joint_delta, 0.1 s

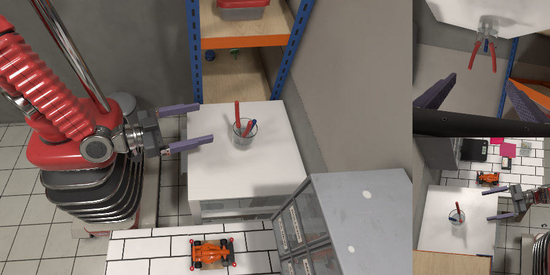R joints -50 13 132 116 66 -150, 205 562 364, -26 96 -10, -97 -26 -3, 110. Camera 588 561 874, -54 2 -84, 6 100 -2

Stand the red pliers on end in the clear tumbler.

done
